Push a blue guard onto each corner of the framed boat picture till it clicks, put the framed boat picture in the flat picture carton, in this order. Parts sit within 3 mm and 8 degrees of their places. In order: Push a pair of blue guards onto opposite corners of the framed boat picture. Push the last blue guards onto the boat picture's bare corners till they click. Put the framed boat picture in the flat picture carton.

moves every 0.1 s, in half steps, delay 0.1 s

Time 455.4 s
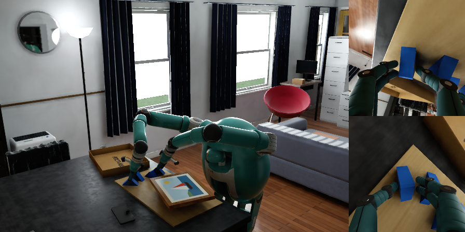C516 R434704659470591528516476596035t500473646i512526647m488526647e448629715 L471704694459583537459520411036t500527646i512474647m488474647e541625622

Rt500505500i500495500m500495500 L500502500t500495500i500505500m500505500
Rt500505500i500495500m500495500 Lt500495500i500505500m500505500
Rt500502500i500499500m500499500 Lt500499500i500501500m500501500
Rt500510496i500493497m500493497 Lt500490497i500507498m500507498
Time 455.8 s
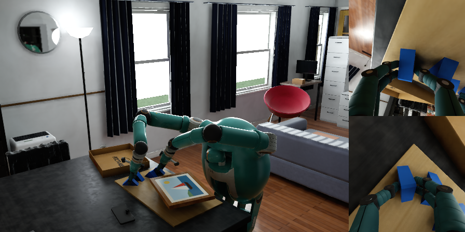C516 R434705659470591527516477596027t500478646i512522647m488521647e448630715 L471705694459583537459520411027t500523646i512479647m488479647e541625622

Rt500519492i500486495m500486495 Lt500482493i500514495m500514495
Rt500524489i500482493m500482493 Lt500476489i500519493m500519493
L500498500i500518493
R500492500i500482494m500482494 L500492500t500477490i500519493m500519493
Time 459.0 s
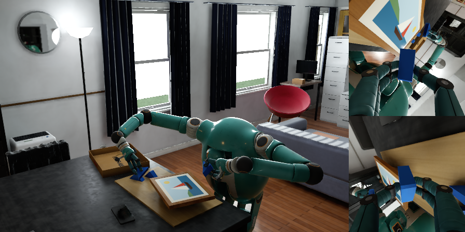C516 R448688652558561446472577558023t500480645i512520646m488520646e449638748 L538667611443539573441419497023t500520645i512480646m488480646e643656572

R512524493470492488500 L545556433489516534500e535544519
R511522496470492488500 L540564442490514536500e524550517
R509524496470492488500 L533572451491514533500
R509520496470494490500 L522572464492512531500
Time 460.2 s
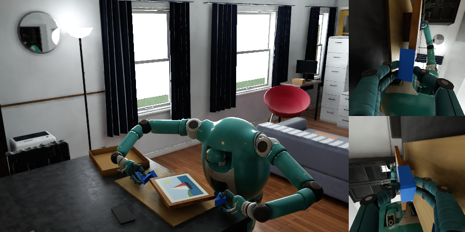C516 R452697649572522434484598515023t500480645i512520646m488520646e447654746 L550697592443520580488402516023t500520645i512480646m488480646e649682580

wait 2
R501500497 L498498501
L496496501498502501500
R503502497 L495496504
R505502496502500499500 L491496505497502499500
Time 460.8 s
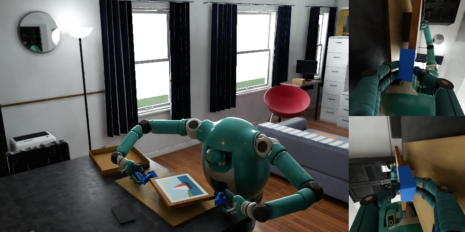C516 R453697649572522434484598515023t500480645i512520646m488520646e447655746 L550697592444520580488402517023t500520645i512480646m488480646e649682580

R508502493 L488496507
R514500491 L486498508
R518500491 L482500509
R522500491 L478500510
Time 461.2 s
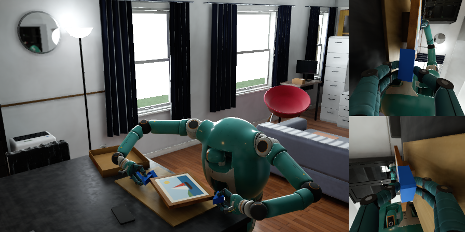C516 R454697648572522434484598516023t500480645i512520646m488520646e447655746 L547696593444521580488402518023t500520645i512480646m488480646e647682579

R524500491 L475500512
R525498488 L475500512
R527498487 L473500513
R527500487 L474500510
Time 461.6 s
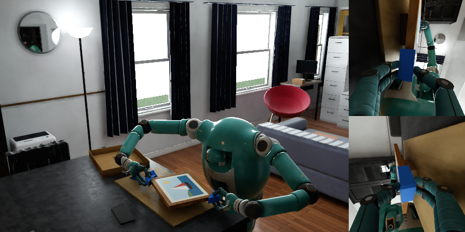C516 R460697646572522434484597516023t500480645i512520646m488520646e447655746 L542696596445521580488402518023t500520645i512480646m488480646e644684578

R524500491 L476500509
R520498490 L479500508
R524498489 L479500512
R525500488 L479500512
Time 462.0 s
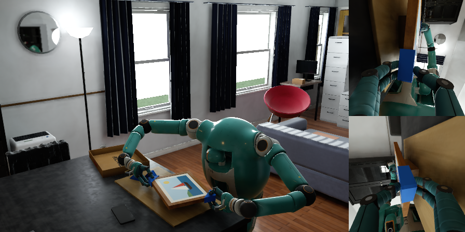C516 R463697644571523433484597516023t500480644i512521646m488521646e447654747 L538696597445522580488402518023t500520645i512480646m488480646e640685577

R527500487
L482502513
hold
hold
R518500491 L492502512
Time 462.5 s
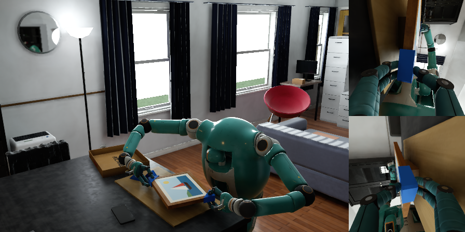C516 R463697644570523433483597516023t500482644i512522646m488521646e447654747 L537696597445522580488402518023t500520644i512480646m488480646e639685577

R510500494 L498502507
R503500497 L504502505
R497500499 L510500503
R498500501 L509500501
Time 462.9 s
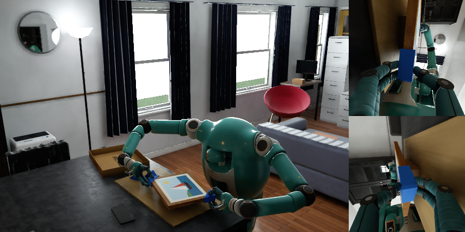C516 R463697644571522434484597516023t500481644i512521646m488521646e447654747 L538696597444521580488402518023t500520645i512480646m488480646e640685577

hold
hold
hold
R495500498500498500500 L505500502500498500500
R493498492500494500500e494500479 L507498508500494500500
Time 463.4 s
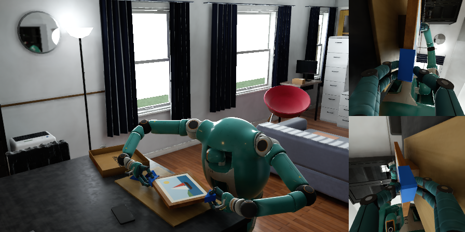C516 R463697644572522434484598515023t500481644i512521646m488521646e447655746 L539696597444521580488402518023t500520645i512480646m488480646e641685578

R489496483500488500500 L510496515500488500500e535486508
R488496475500482500500 L513496523500482500500
R485496467500476500500 L518496530500478500500
R486500463500474500500 L518500536500476500500
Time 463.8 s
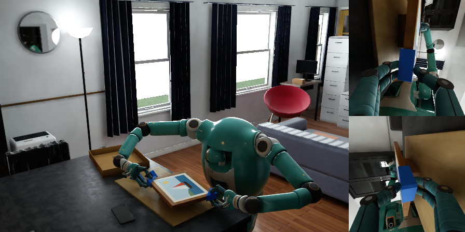C516 R461696640578522442483598514023t500481644i512521646m488521646e446656739 L541695601436521574486402516023t500520645i512480646m488480646e648683580

R487498460500474500500 L517498539500474500500
R489500461500476500500t500517494i500486496m500486496 L514500537500476500500t500482493i500514495m500514495
R492502469500480500500t500506498i500495499m500495499 L511502530500482500500t500494498i500505499m500505499
R496504478500486500500t500499500i500501500m500501500 L508502521500486500500t500501500i500499500m500499500
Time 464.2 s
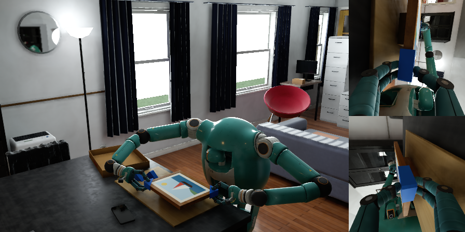C516 R458697632588522457480598510023t500481644i512521647m488521647e445662720 L544696609424521561484402514024t500520645i512480646m488480646e661679585

R499502487500492500500t500498500i500502500m500502500 L502502512t500502500i500498500m500498500
Rt500497500i500502500m500503500 L500502506500498500500t500503500i500497500m500497500
Rt500496500i500503500m500503500 Lt500504500i500497500m500497500
Rt500494500i500504499m500504499 Lt500506500i500496500m500496500
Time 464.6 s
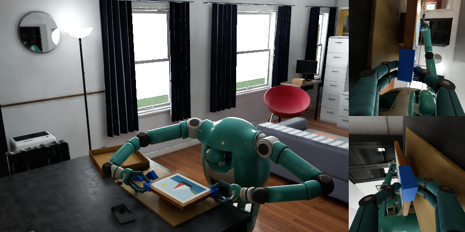C516 R458697630590522462480598509030t500478645i512525647m488525647e447664711 L544696611421521558483402513030t500523645i512477647m488476647e664677587

R500502500m500502500
Rt500496501i500501500m500501500
L502500499
R494500502 L505500496i500499500
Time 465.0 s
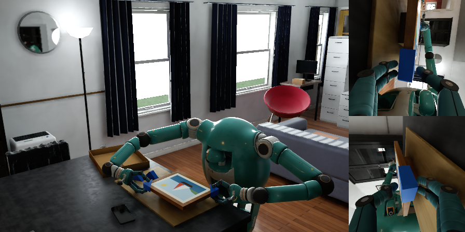C516 R458697630590522462480598509038t500472645i512528646m488527647e447664711 L544696611421521558483402513038t500528645i512473647m488473647e664678587

R488500507 L512500491
R476500511 L522498485
R467498515502500499500t500497500i500503500m500503500 L528494479498500501500t500503501i500497500m500496500
R466490517508502499500 L522480479493500503500
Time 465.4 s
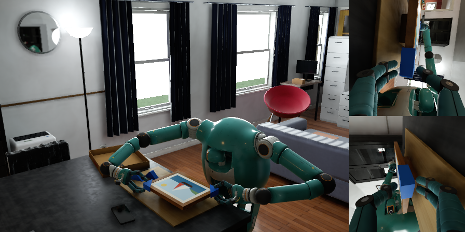C516 R454697632590522462480598509039t500471646i512527647m488528647e447664710 L548696609421521558483402513039t500529645i512472647m488473647e666677589

R468482517515502499500 L511464485486500503500m500497500
R476472516523504500500 L489442500477502507500t500501500
R489464515532504499500 L466428511469504510500e475444469
R494460517535506497500 L446426527465506509500
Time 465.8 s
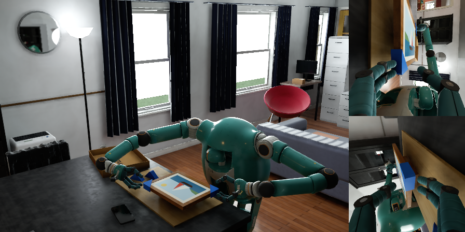C516 R448692635589527463481595523044t500469646i512530647m488530647e447662709 L548686607421526555487404526045t500531646i512470647m488470647e669670588

R493462522536508499500 L433432538465504509500e439456453
R493464526536508499500 L426442547465506509500e423484450
R494468530536508499500 L426452552465506509500e409504451
R493472533536510499500 L419460557465508509500e387506451
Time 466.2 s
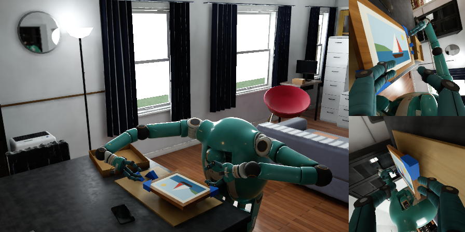C516 R447685640587535466484586549044t500469646i512530647m488530647e445653714 L534674615421536551494414551045t500531646i512470647m488469647e656661578

R491476538536512499500 L416468560464508507500e371498455
R490482540537512501500 L415474564464508507500
R490484542537512501500 L415478564464508507500
R490488542537512501500 L416486566462510506500
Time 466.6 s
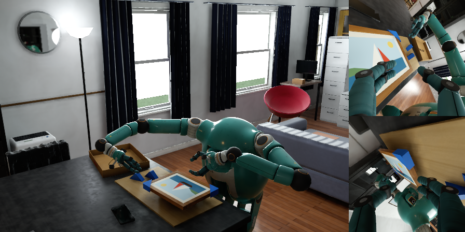C516 R445680648584545470489569571044t500469646i512530647m488530647e445645720 L516668628422544545502430572045t500531646i512470647m488469647e629661569

R490492542537514501500 L417492568462510506500
R490496542535516502500 L419496567464510505500
R491500544535516502500e504472528 L420500571465512505500
R491504544535516502500 L423506572465514503500
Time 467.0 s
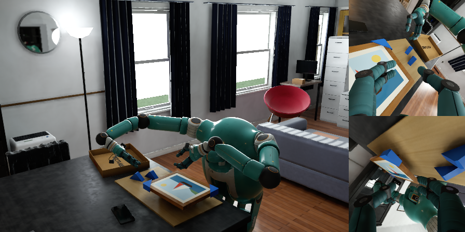C516 R442679658580553474497547588044t500469646i512530647m488530647e446640727 L498667642424553538511453587045t500531646i512470647m488469647e597658569

R490508542535516502500 L423512572463514503500
R490512542533518502500 L425518572465514503500e392462558
R492516540534518504500 L427526573467516502500
R493520537534518504500 L431534571467516502500
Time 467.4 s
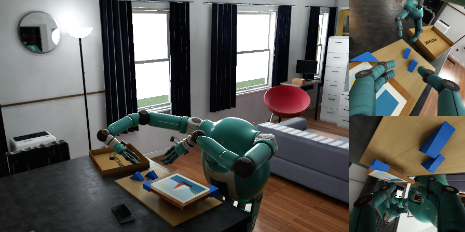C516 R440681667576561478509524597044t500469646i512530647m488530647e446635733 L481670658427561531522477595045t500531646i512470647m488469647e571651579

R491524533532520505500 L435542570464516501500
R494530528532520505500 L443552564466518500500
R494534524532520505500 L452562559468518499500
R496536517528520506500 L465568548470516499500
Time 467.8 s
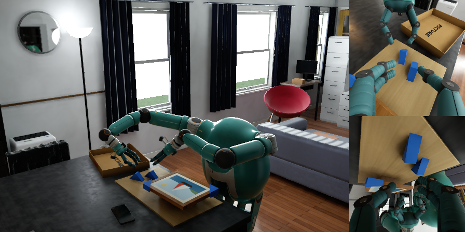C516 R439687674571568483523500597044t500469646i512530647m488530647e447634737 L467680672431568524534502594045t500531646i512470647m488469647e552646595

R498532511524518506500 L476564537474516499500
R500522506517512504500 L486548525483512500500
R501514502511508502500 L494532513489506500500
R500506500 L498516505494502500500
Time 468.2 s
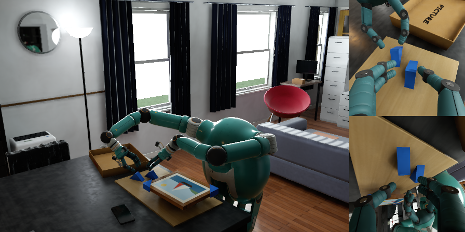C516 R438693676567573486534486593044t500469646i512530647m488530647e448634739 L463693679434572519544517588045t500531646i512470647m488469647e544648606

R500502500
hold
L502500499
hold
R498504501 L500504500
R498510501 L501508502
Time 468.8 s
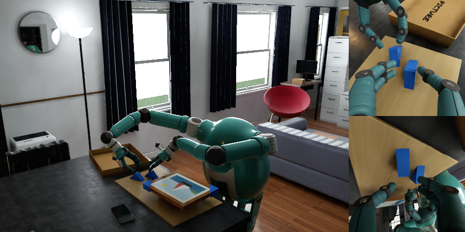C516 R438694676566574487535485592044t500469646i512530647m488530647e448634738 L463694679434573518544519588045t500531646i512470647m488469647e544648607

R498520501502500499500 L503516503501502497500
R498530501 L503526503
R497536499 L503534501
R497538499500498500500t500504500i500496500m500496500 L501536502t500496500i500504500m500504500
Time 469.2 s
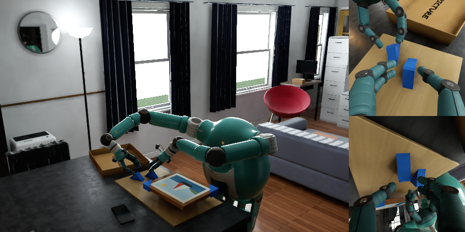C516 R438697677567574487535484592044t500469646i512530647m488530647e447635737 L463696679434573518545518588045t500531646i512470647m488469647e544650607

R498532501t500505500i500495500m500494500e498506490 L501532502t500494500i500505500m500505500
R500524500t500505500i500495500 L500524500i500505500m500506500
R499514498t500505500i500495500m500494500 L502512499t500494500i500505500m500506500
R500508500t500505500i500495500m500494500 L502506499t500494500i500505500m500506500
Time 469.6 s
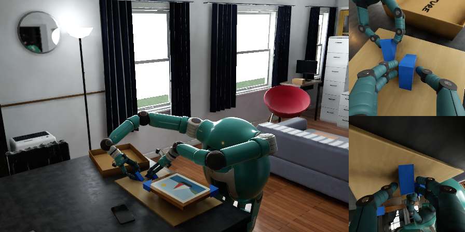C516 R437705676567573488534484593036t500473646i512526647m488526647e446637735 L463704680434573519545518588036t500527646i512474647m488474647e544654607

Rt500505500i500495500m500494500 L500502500t500494500i500505500m500506500
Rt500505500i500495500m500494500 Lt500494500i500505500m500506500
Rt500501500i500495500m500499500 Lt500496498i500503499m500503499
Rt500508497i500494498m500494498 Lt500487495i500510497m500510497
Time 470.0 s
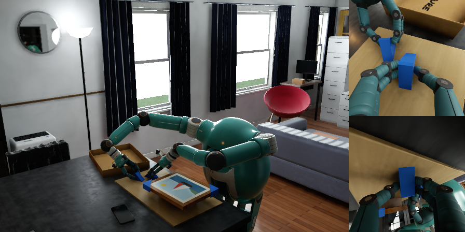C516 R437706676567574488534484593026t500477646i512521647m488521647e446638735 L463705680434573519545518588026t500522646i512478647m488479647e544655607

Rt500517493i500488495m500487495 Lt500479491i500516494m500516494
Rt500525489i500483493m500481492 Lt500476489i500518493m500518493
Lt500476489i500519493m500519493
R500494500 L500494500
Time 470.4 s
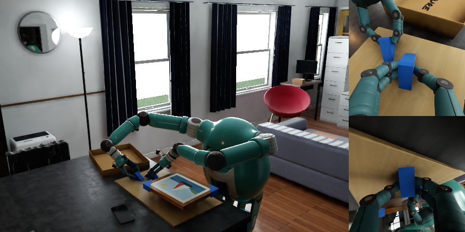C516 R437706676567574488534484593023t500479645i512519646m488519646e446638735 L463705680435573519545518588023t500520645i512479646m488480646e544655607

R500484500i500483494 L500484500
R503470501496500500500 L500462496504498499500
R505460502491498499500 L503444490508496499500
R512454504485494499500 L507428478515494501500
